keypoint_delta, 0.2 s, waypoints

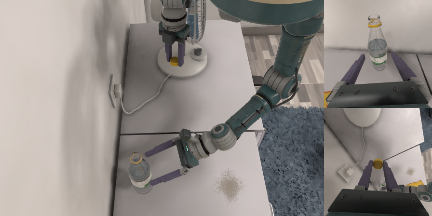R 2 693 672, 0 100 -1, 84 0 -54, 30. L -77 830 376, -88 44 -17, -19 0 98, 80. Camera 1813, -5 82 58, 100 6 0

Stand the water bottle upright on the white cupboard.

R500500500526500484475500516 L474513496500500499500500499
